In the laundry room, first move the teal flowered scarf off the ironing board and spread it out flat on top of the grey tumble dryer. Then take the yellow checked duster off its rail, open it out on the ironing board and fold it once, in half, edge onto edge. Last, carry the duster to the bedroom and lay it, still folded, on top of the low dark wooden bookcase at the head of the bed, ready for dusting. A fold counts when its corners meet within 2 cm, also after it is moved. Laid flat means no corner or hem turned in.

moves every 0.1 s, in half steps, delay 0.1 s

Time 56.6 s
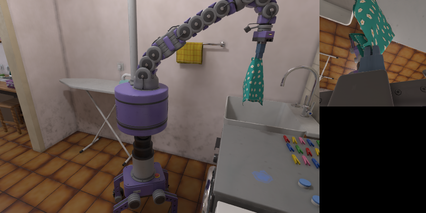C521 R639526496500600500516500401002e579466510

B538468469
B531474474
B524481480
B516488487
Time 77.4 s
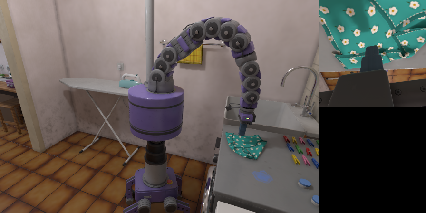C521 R615624462499600501477500403000e594504467

R515546474
R530526450
R548504427
R556496417499500498500
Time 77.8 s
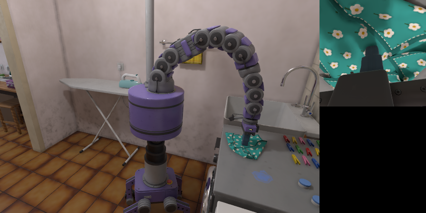C521 R619635455499600501478500403000e598516462

R561496418
R567494419
R567494419
R565494423
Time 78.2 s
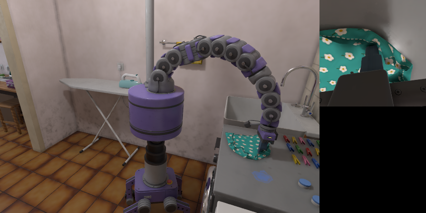C521 R632635437500600501477501403000e602523456

R562496429
R555484440
R549458452
R534446485
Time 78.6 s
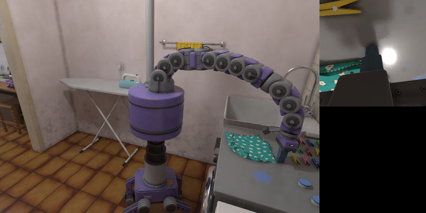C521 R646634421499600501477500403000e609536453

R505462541e504442505
R490476587
R480482604
R480490614
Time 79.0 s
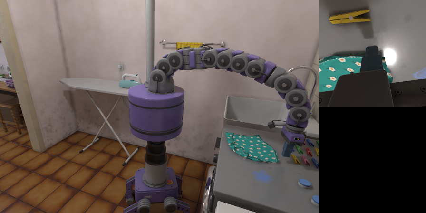C521 R649626427500600500477500403000e610527455

R480496611
R480496609
R481496606
R483504595
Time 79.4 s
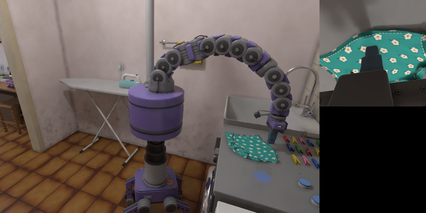C521 R645626451500600499478499403000e609516468

R485524571
R492536540
R496538518
R499526506
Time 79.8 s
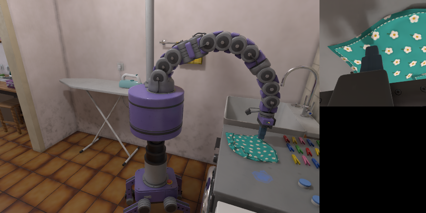C521 R642630466500600499477499403000e611516477

R498512501
hold
hold
hold
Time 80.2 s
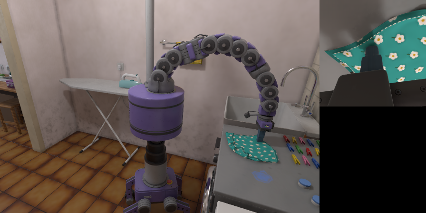C521 R642634466500600500477500403000e612520477

hold
R497498502
hold
R498500501
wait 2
R504498499
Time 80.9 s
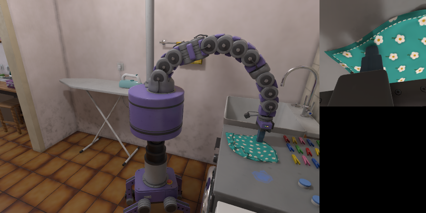C521 R642635466500600500477500403000e612520477

R514498495
R529500489
R541498485
R535498487
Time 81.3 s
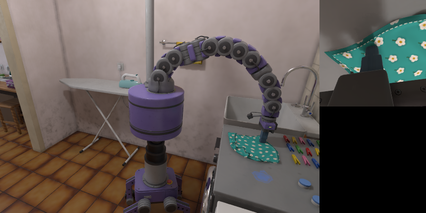C521 R647635464500600500477500403000e613522476

R526498491
R512498496
R503498500
hold
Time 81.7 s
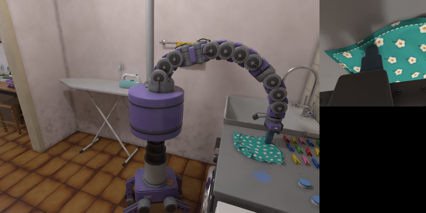C521 R652635462500600500477500403000e616525476

hold
R498486501
R498470501
R497444502
R491424504500500500510
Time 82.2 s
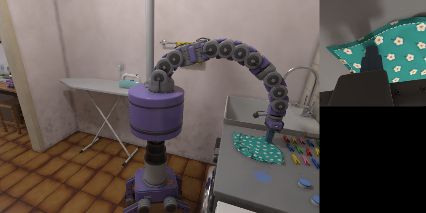C521 R652631462500600500478500403000e615523476

R473412507
R457408509501500502519
R444410511
R435416516501500504515
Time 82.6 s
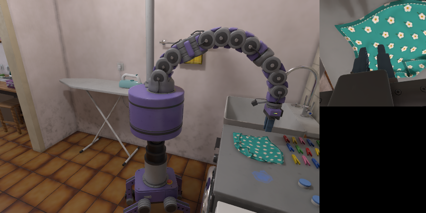C521 R646613464500600500478500403021e609507477

R433418517
R430420517501500504516
R430418517
R432416515501500504515
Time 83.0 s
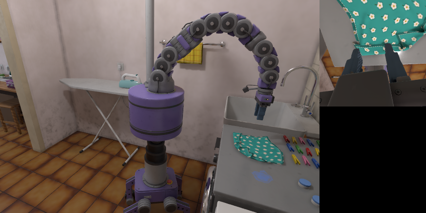C521 R632596467498600500478500403045e597489478

R430418517502500506500
R432418515502500506515
R432418515
R430420517501500504516
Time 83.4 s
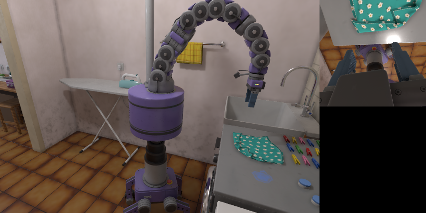C521 R618579470496600501478500403069e583472480

R430416517501500504500
R433418517502500506513
R436426517
R443434514501500504504
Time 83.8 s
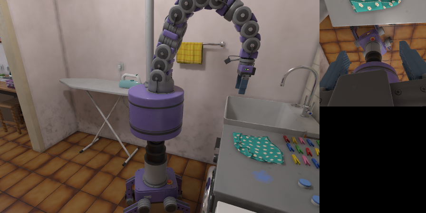C521 R604562473494600502478500403090e568459484

R458452511
R475468506
R487484502
hold
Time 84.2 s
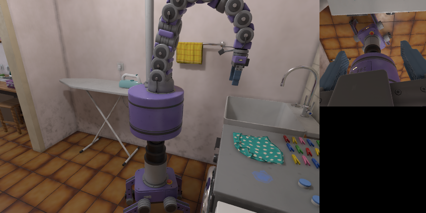C521 R596554475493600502478500403094e557452487

hold
hold
R503508498500500500496
R511524495500500500485
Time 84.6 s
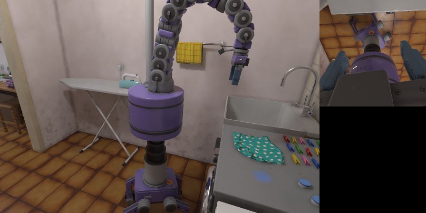C521 R596554475493600502478500403093e557452487

R523550488
R531570482499500498484
R538584477499500496500
R541592478499500496481
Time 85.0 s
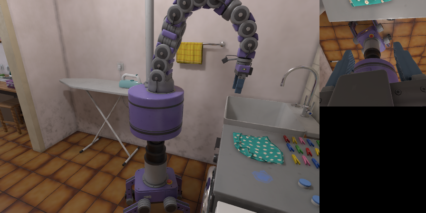C521 R602566472493600502478500403066e565458484

R542594476499500496500
R544596475498500494481
R542594476
R541594478498500494481
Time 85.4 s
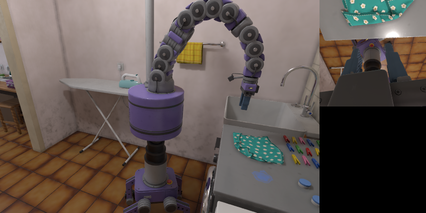C521 R612587466495600502478500403039e580473477

R542594479
R545594477498500494481
R543594478
R542594479499500496485
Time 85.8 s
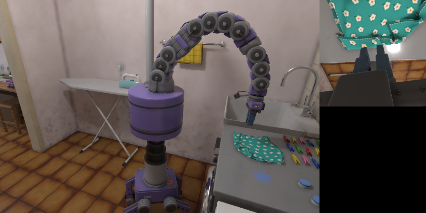C521 R622608461497600501478500403011e592491471

R537586480498500494500
R529580481
R509570488498500497500
R492560489
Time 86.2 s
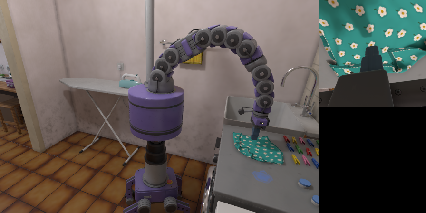C521 R629627457498600501478501403000e601509467

R465538476
R442516461
R420502452
R407500447
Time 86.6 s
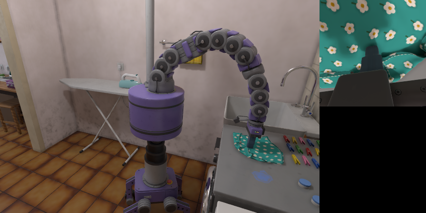C521 R620635450499600500478500403000e599516461

R404498444
R403498445
R404498444
R407494444
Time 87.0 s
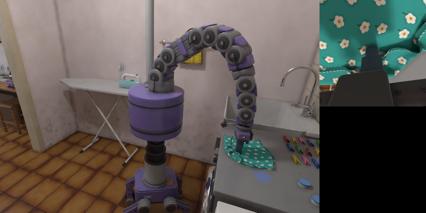C521 R600635438500600500478500403000e585514448

R414476454
R436456467
R491454504
R543464545
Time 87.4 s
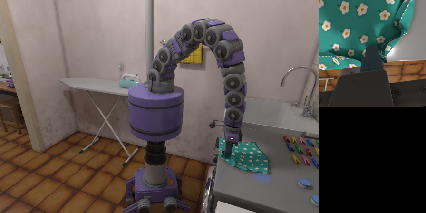C521 R585629430500600500477501403000e570509438

R574482570
R580492575
R582496574
R584498574
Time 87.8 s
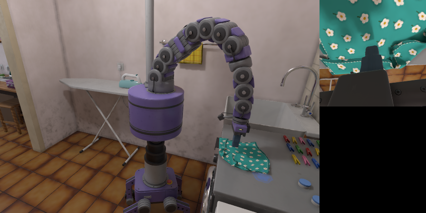C521 R600626444499600500478500403000e581505450

R584498574
R582496574
R579496574
R578498572
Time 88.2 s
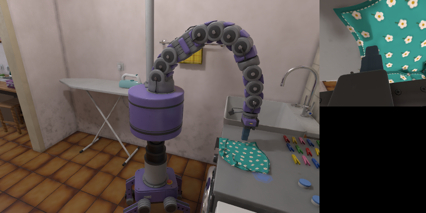C521 R618626459499600500477500403000e595507465

R567508565
R545520554
R517534537
R489542528
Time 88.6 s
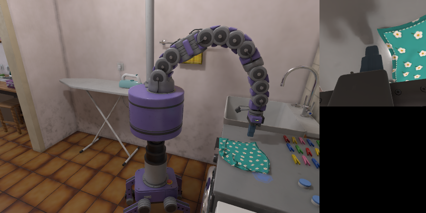C521 R631630472499600500477500403000e606511478

R455528540
R433508557
R416496564
R413496564
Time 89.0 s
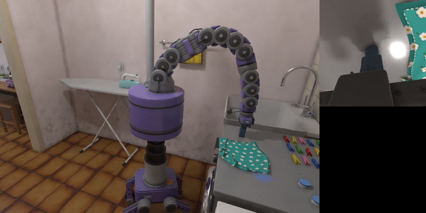C521 R621635481499600500477500403000e606514484

R410496563
R412488560502500499510
R435450540503500500507
R460412517501500502516
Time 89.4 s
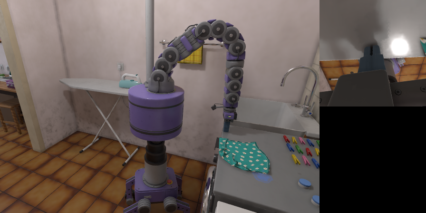C521 R602633494500600500477500403007e600511494

R481394494501500504500
R487392479502500506529
R493392470
R492392469501500504527
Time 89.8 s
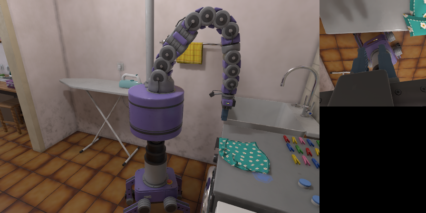C521 R598611492498600500477500403026e589491494

R489390468
R492390469502500506523
R492390469502500506500
R494390468501500504520
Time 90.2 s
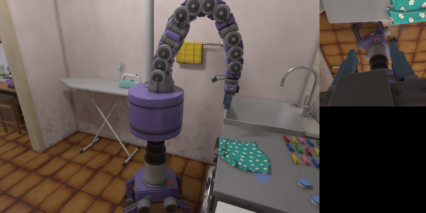C521 R597588486496600502477501403061e575473490

R490390470501500504500
R490390470499500506519
R493396470
R494406475501500504509
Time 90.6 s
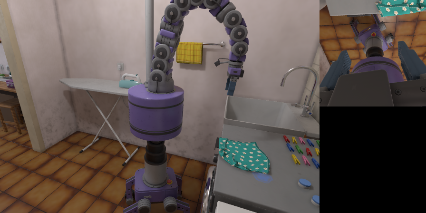C521 R595566480493600501477500403090e563459488

R495430479
R496456488
R496480495
hold
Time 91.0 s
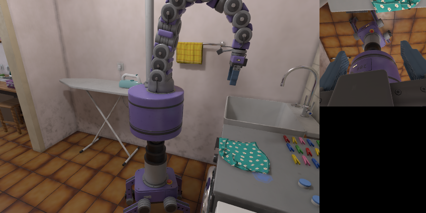C521 R594553476492600502477500403094e556451488

R499496498
hold
R499498498500500500496
R499506496500504500500
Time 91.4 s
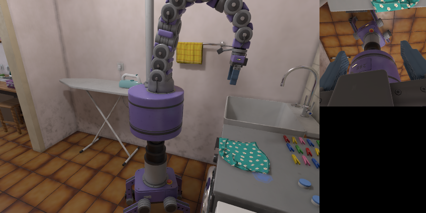C521 R594553476491600502477500403093e556451487

R499518488500508500489
R499540476499512498500
R501560464496518498484
R500574456496522498500
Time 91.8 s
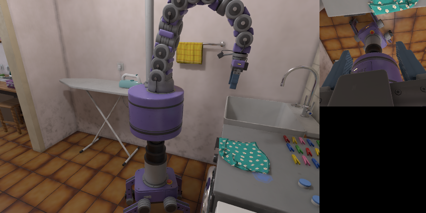C521 R595560472492600502471500404075e559454485

R502580452498526497481
R500586450498526497500
R501588450496526495481
R500584450496528495500
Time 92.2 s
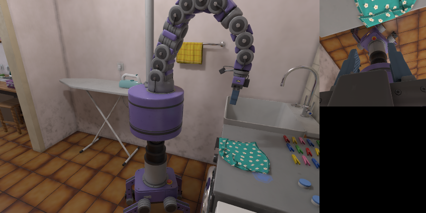C521 R596578461493600502453499412047e567465476

R499584448495528496481
R502584449495526496500
R502584452496526495480
R502584449496526495500
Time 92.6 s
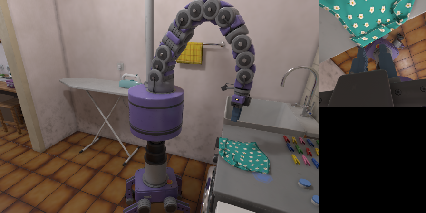C521 R597597450496600501437498423020e574479465

R502584452495526496485
R500578460495524496500
R498572470498520497500
R499564481498512497500
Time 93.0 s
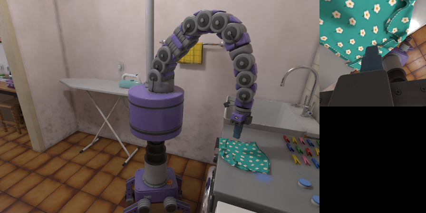C521 R597615440497600499424497436000e580494455

R500558490
R499554498
R498554501
R498542501
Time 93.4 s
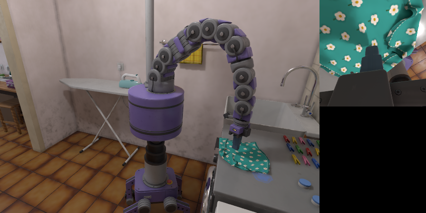C521 R597629438498600499421498438000e584507450

R497526502
R497512502
hold
hold
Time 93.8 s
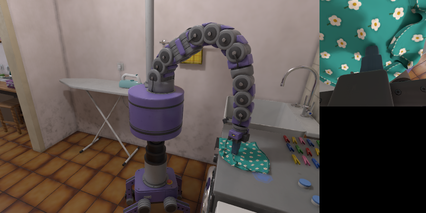C521 R597634438498600499421498438000e585513449

hold
R498498504
hold
R498500501
hold
